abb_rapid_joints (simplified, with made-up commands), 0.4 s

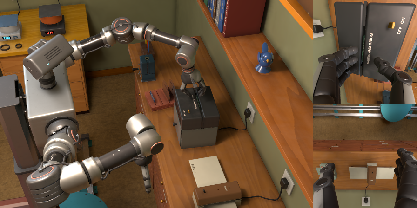R joints 26 122 -13 116 -57 92 105, 321 -457 402, 0 0 -100, 0 100 0, 126, tips 0 -75 145, 23 74 147, 0 74 147, -23 74 147. L joints 108 6 -112 52 -72 74 -146, 707 16 281, 24 -4 -97, -96 15 -24, 33, tips 0 28 145, 23 -23 147, 0 -23 147, -23 -22 147. Torso joints 705. Base. Camera 121 -1319 1582, 20 69 -69, 96 -29 0
T_ROB_R: MoveAbsJ [26.3,122.1,-13.0,115.7,-57.1,91.6,105.1], v10, fine, tool0;
T_ROB_R: g_MoveTo 126.1;
T_ROB_R: Set_thumb [0.0,-75.3,145.1];
T_ROB_R: Set_index [23.0,73.6,146.7];
T_ROB_R: Set_middle [0.0,73.6,146.7];
T_ROB_R: Set_ring [-23.0,73.6,146.7];
T_ROB_L: MoveAbsJ [107.8,6.0,-112.0,52.1,-71.6,74.4,-145.9], v10, fine, tool0;
T_ROB_L: g_MoveTo 33.4;
T_ROB_L: Set_thumb [0.0,28.2,145.2];
T_ROB_L: Set_index [23.0,-22.7,146.6];
T_ROB_L: Set_middle [0.0,-22.9,146.6];
T_ROB_L: Set_ring [-23.0,-22.4,146.7];
Set_torso [705.0];
Set_base [0.0,0.0,0.0];

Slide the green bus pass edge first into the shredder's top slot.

T_ROB_L: MoveAbsJ [114.7,12.8,-110.6,70.1,-73.7,73.7,-135.1], v200, fine, tool0;
T_ROB_L: g_MoveTo 29.8;
T_ROB_L: Set_thumb [0.0,24.4,145.1];
T_ROB_L: Set_index [23.0,-23.1,146.6];
T_ROB_L: Set_middle [0.0,-22.7,146.6];
T_ROB_L: Set_ring [-23.0,-22.8,146.8];
Set_base [-0.1,-0.2,0.0];
